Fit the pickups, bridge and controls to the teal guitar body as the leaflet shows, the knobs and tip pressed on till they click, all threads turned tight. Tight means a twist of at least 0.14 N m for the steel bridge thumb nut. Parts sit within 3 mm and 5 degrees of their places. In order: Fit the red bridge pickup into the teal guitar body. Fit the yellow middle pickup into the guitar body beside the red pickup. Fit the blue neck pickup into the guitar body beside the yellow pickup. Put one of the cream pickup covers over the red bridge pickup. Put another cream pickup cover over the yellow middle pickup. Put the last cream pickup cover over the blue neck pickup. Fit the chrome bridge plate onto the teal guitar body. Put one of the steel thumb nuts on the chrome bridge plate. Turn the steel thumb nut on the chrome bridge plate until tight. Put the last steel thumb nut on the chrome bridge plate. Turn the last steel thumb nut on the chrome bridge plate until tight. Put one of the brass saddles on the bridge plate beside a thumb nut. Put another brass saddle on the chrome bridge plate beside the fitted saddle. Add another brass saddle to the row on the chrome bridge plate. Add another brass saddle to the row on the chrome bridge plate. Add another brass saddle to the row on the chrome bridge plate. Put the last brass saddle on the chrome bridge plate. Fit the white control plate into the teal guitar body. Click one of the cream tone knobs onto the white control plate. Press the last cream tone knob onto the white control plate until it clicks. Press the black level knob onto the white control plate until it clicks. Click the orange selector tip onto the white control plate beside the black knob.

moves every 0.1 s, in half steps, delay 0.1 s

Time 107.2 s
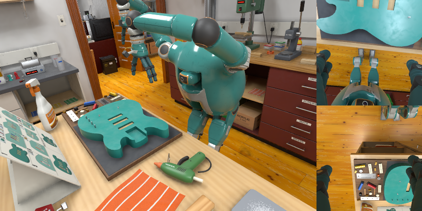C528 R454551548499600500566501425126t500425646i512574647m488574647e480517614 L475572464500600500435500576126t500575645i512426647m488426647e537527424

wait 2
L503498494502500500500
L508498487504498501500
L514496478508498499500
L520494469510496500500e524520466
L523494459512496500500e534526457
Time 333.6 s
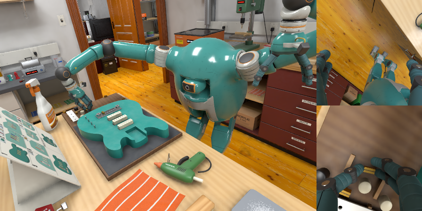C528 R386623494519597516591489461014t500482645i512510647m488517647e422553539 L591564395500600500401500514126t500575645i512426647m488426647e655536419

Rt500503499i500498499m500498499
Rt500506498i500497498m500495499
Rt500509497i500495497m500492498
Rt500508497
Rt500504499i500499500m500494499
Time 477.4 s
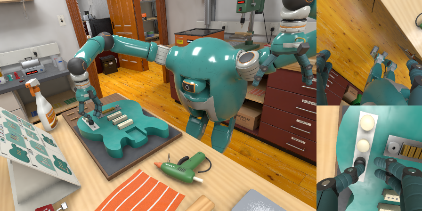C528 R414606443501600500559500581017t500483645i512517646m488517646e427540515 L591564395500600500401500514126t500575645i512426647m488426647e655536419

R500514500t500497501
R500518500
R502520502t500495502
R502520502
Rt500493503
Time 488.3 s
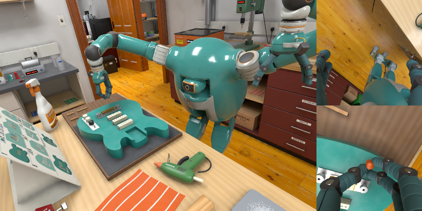C528 R421602482501600508545493589000t500490644i512512647m488502644e427543551 L591564395500600499401500514126t500575645i512426647m488426647e655536419

R493494385500494502500
R495498386498494500500
R495498388498492500500
R495500398498492500500
R497502410498494502500
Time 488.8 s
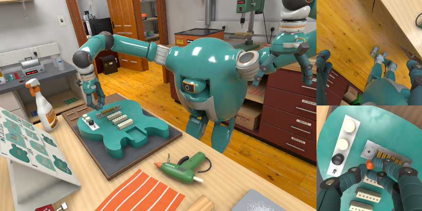C528 R419601450501600508539492592000t500490644i512512647m488502644e426540519 L591564395500600499401500514126t500575645i512426647m488426647e655536419

R496506426
R497510445
R498514465
R499514482500498500500
R499508494
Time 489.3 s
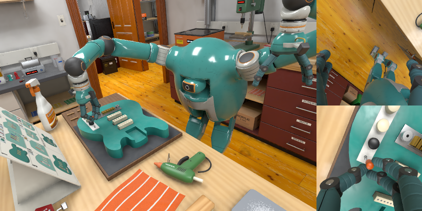C528 R419603432500600507536493593000t500490644i512512647m488502644e430543501 L591564395500600500401500514126t500575645i512426647m488426647e655536419

Re502496502
hold
R500500500
Rt500506498i500488495m500498499
R500504500t500508497i500486494m500497499
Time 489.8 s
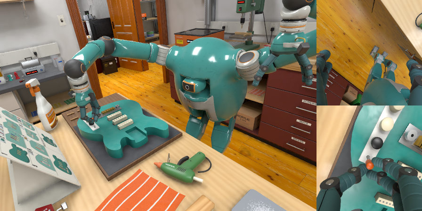C528 R419604431500600507536493593000t500490644i512512647m488502644e430543500 L591564395500600500401500514126t500575645i512426647m488426647e655536419

R500508500498500502500
R500510500t500509497m500497499
R500508500
R500508500
R500510500
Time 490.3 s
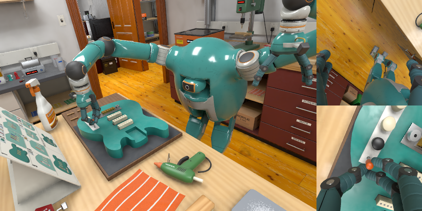C528 R418606431499600507536494593000t500489645i512511646m488500643e430543500 L591564395500600500401500514126t500575645i512426647m488426647e655536419

R500510500
R500510500
R500510500
R500510500
R500510500t500510496i500485494m500497499
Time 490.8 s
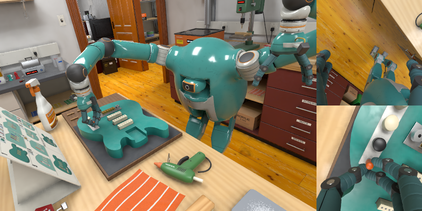C528 R418608431500600507536494593000t500490645i512511646m488500643e429544500 L591564395500600500401500514126t500575645i512426647m488426647e655536419

R500510500
hold
hold
hold
R500500500
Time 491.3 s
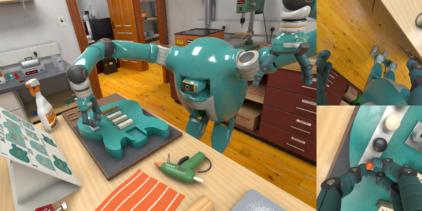C528 R419609431499600506536494593000t500490645i512511646m488499644e429545500 L591564396500600500401500514126t500575645i512426647m488426647e655536419

hold
hold
hold
R500500500
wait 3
Rt500507497i500490496m500498499
Rt500502499i500497499m500499500
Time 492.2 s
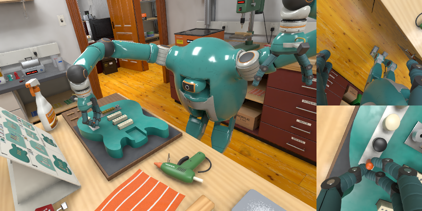C528 R419609431500600507536494593000t500490645i512511646m488499644e429545500 L591564395500600500401500514126t500575645i512426647m488426647e655536419

Rt500499500i500501500m500501500
Rt500498500i500502500m500503500
Rt500497500i500503500m500504500
Rt500496500i500504500m500506501
Rt500494500i500506500m500513502
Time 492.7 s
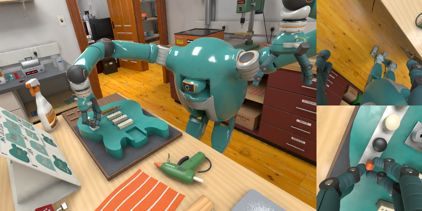C528 R419609431500600507536494593004t500487645i512514647m488502644e429545500 L591564395500600500401500514126t500575645i512426647m488426647e655536419

Rt500496500i500503500m500513502
Ri500501500
Rm500506501
hold
R500494500
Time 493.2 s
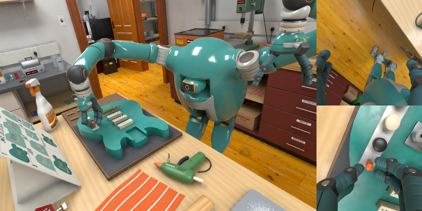C528 R419609431500600507536494593017t500482645i512517647m488515646e429545500 L591564395500600500401500514126t500575645i512426647m488426647e655536419

R500486500
R500478500
R499476506
R501484518
R502494525
